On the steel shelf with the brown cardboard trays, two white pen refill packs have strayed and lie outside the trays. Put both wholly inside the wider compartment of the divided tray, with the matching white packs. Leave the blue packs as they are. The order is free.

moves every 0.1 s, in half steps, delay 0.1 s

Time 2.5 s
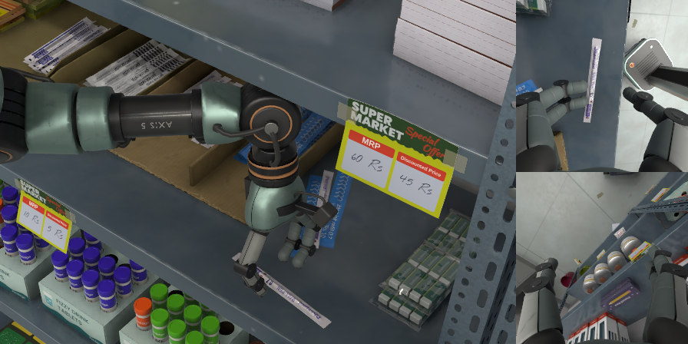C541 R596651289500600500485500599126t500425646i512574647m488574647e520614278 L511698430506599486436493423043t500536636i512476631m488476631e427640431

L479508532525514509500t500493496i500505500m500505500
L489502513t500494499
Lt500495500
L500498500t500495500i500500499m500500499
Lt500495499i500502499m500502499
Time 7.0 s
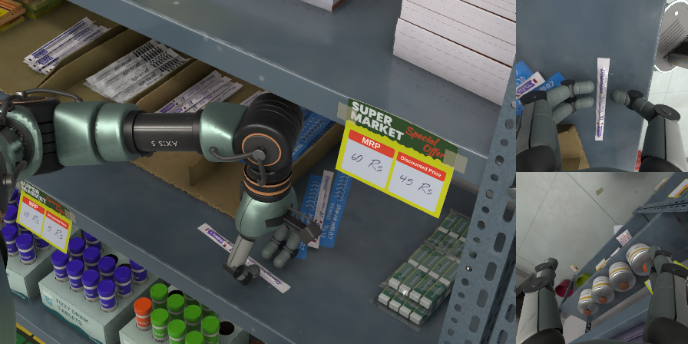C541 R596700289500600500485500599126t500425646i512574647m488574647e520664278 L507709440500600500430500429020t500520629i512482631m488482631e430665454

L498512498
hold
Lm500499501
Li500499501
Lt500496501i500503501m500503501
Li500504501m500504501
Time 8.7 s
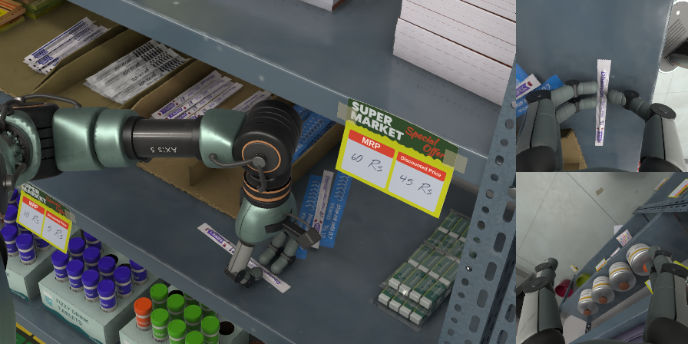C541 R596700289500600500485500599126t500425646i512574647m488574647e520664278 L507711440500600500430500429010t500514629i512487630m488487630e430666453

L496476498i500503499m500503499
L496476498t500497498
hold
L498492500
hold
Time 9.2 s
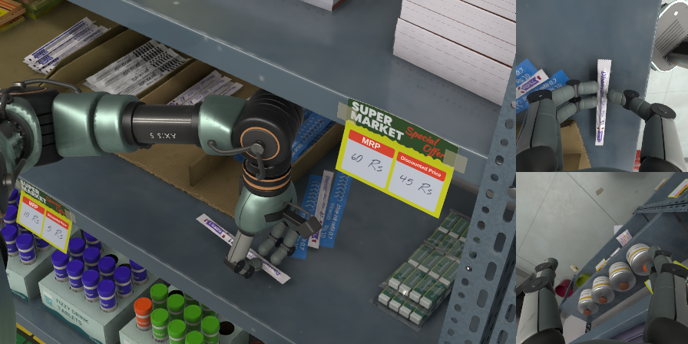C541 R596700289500600500485500599126t500425646i512574647m488574647e520664278 L507706440500600500430500429010t500515629i512488630m488488630e430662455

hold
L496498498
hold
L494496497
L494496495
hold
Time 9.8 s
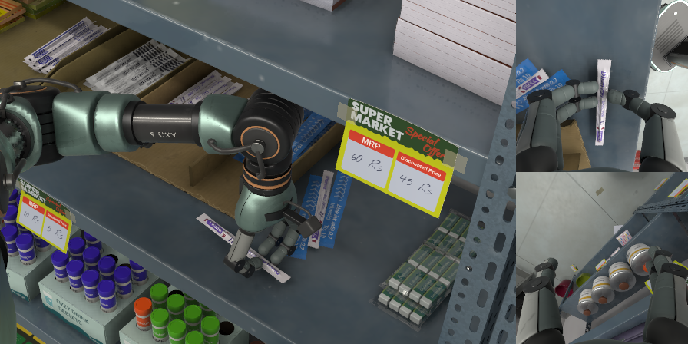C541 R596700289500600500485500599126t500425646i512574647m488574647e520664278 L507706440500600500430500429010t500515629i512488630m488488630e430662456

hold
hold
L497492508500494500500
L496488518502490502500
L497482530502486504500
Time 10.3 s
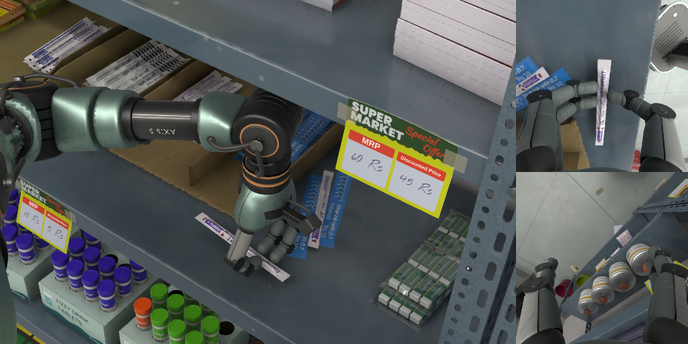C541 R596700289500600500485500599126t500425646i512574647m488574647e520664278 L507705440500600500431500428010t500515629i512488630m488488630e430660456

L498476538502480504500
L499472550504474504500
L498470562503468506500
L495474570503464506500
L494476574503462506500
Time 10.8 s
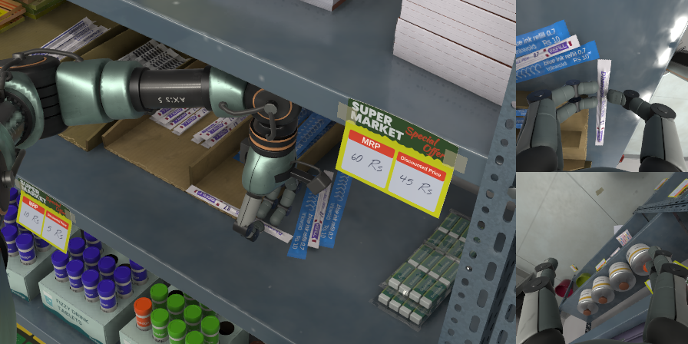C541 R596700289500600500485500599126t500425646i512574647m488574647e520664278 L507700452495600501447499415010t500515629i512488630m488488630e431654459

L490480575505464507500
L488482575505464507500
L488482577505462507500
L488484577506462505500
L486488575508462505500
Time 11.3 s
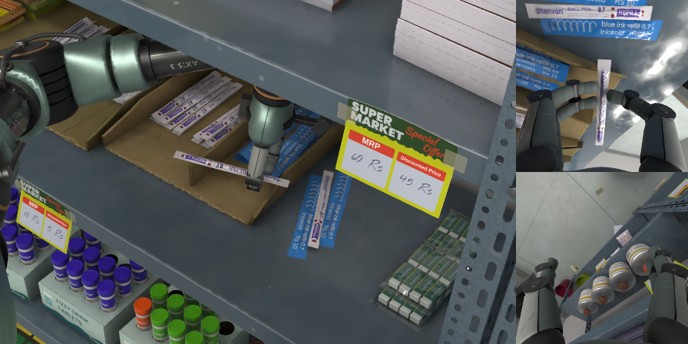C541 R596700289500600500485500599126t500425646i512574647m488574647e520664278 L505695474488599501481499402010t500514629i512488630m488488630e433650461

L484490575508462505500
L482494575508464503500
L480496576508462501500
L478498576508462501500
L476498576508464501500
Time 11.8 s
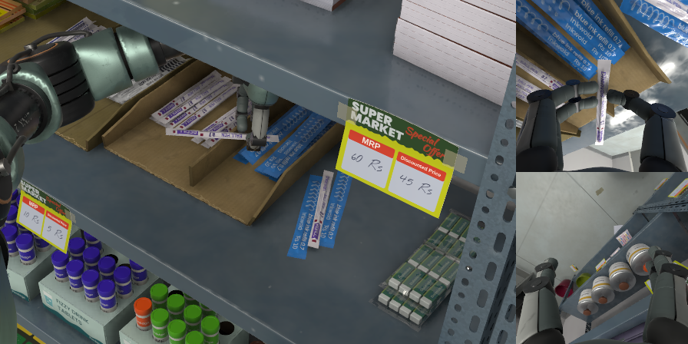C541 R596700289500600500485500599126t500425646i512574647m488574647e520664278 L501694494485599502515504401010t500514629i512488630m488488630e437650460

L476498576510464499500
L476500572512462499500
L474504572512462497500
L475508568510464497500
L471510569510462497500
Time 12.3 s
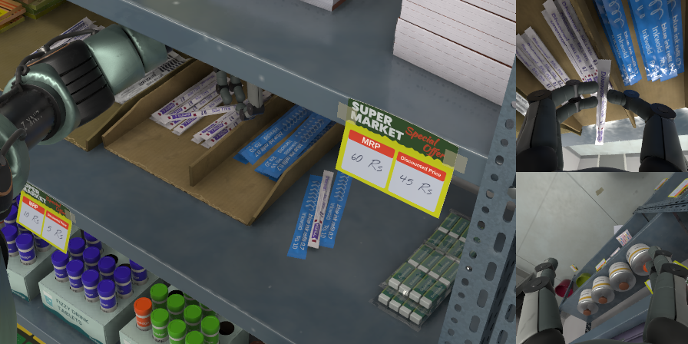C541 R596700289500600500485500599126t500425646i512574647m488574647e520664277 L496695512485599504543510410010t500514629i512488630m488488630e443650460

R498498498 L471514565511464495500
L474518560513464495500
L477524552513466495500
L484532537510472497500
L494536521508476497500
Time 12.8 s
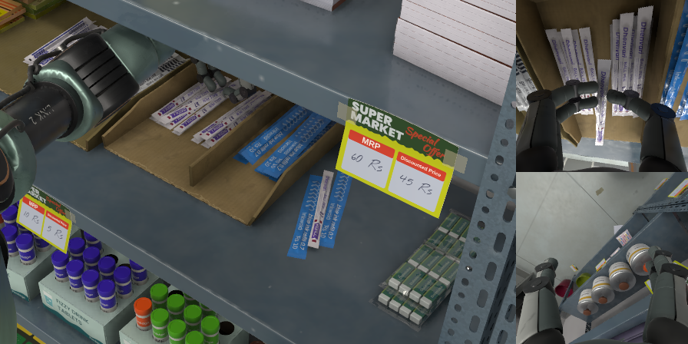C541 R596700289500600500485500599126t500425646i512574647m488574647e520664277 L489700530486599508572515432010t500514629i512488630m488488630e451648459

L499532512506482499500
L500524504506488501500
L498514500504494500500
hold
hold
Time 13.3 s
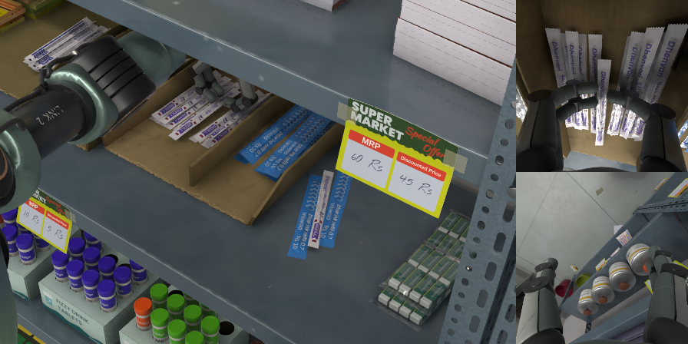C541 R596700289500600500485500599126t500425646i512574647m488574647e520664277 L489708533486598510579517442010t500514629i512488630m488488630e456648458

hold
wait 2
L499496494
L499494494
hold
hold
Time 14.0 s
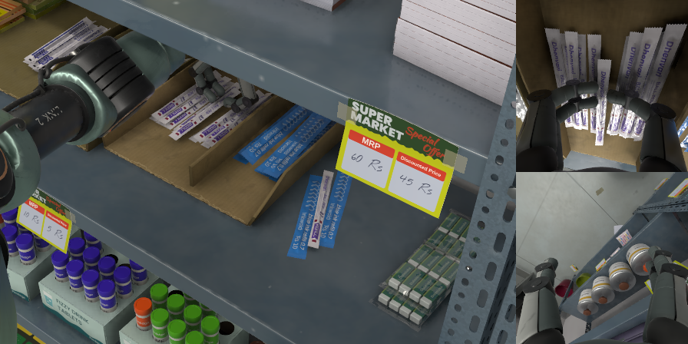C541 R596700289500600500485500599126t500425646i512574647m488574647e520664277 L489707532486598510579518442010t500514629i512488630m488488630e456648458

hold
Lt500498499i500501500m500501500
Lt500499500i500501500m500501500
Lt500502500i500498500m500498500
Lt500503500i500497500m500497500
Lt500504500i500496500m500496500
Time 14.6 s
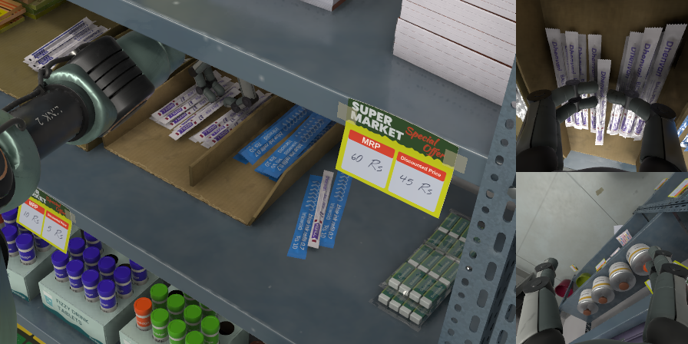C541 R596700289500600500485500599126t500425646i512574647m488574647e520664277 L489707532486598510579517442010t500515629i512487630m488487630e456648458

Li500496500
Lm500498500
Lm500498500
L499484492498496498500
L502462484496492496500
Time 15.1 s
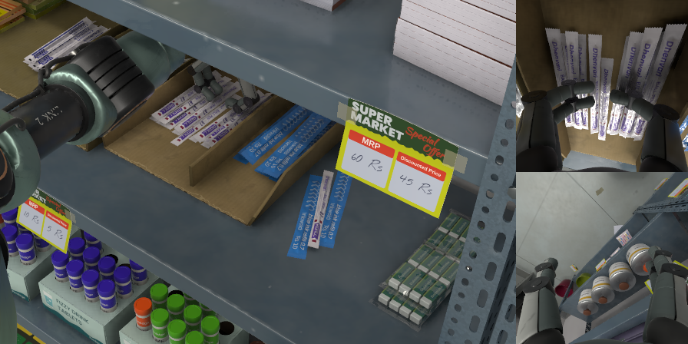C541 R596700289500600500485500599126t500425646i512574647m488574647e520664277 L489707532486598510579517442018t500518629i512483630m488483630e456648458

L513446469495488493500
L529444449493486493500
L550456429493482493500
L559472418494482495500
L563486412494482495500t500499500i500501500m500501500
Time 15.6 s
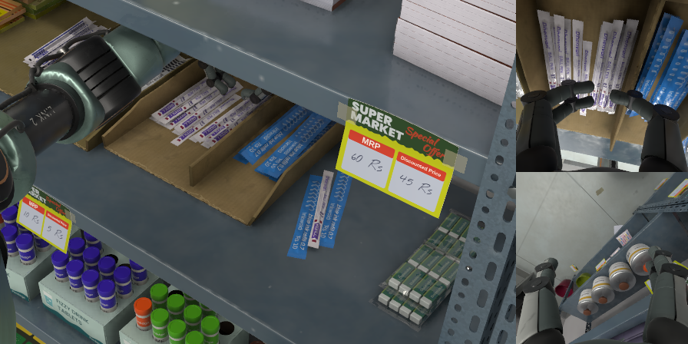C541 R596700289500600500485500599126t500425646i512574647m488574647e520664277 L497696521490599504587510451019t500519629i512483630m488482630e451648459

L561494412494484495500
L560498410497484494500
L556498409499484494500
L552498407499484492500
L552498405499484492500
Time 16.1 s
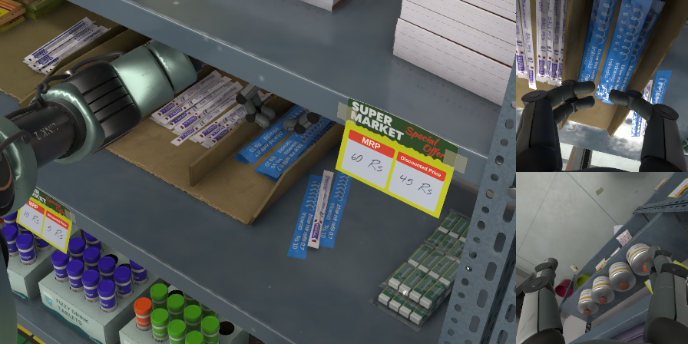C541 R596700289500600500485500599126t500425646i512574647m488574647e520664277 L513695499494600501593506464017t500518629i512483630m488483630e452655456

L548500404499484490500
L544502404499484490500
L536512401499482492500
L526526404498482496500
L513536417498484500500
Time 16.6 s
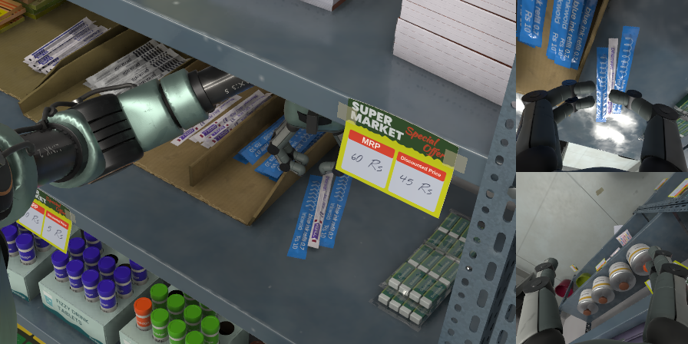C541 R596700289500600500485500599126t500425646i512574647m488574647e520664278 L525697475501600501598499478017t500518629i512483630m488483630e452664452

L505538436498488502500
L498528460500492502500
L498512480
L497502494
hold
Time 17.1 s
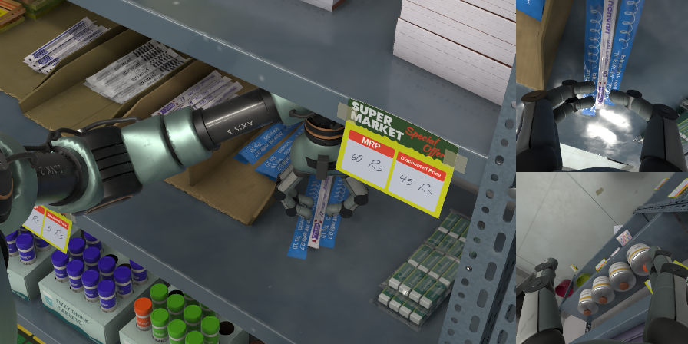C541 R596700289500600500485500599126t500425646i512574647m488574647e520664278 L527705463500600500599500486017t500518629i512483630m488483630e453672446

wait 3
L498496502
hold
L498498500
hold
hold
L498512498500506502500
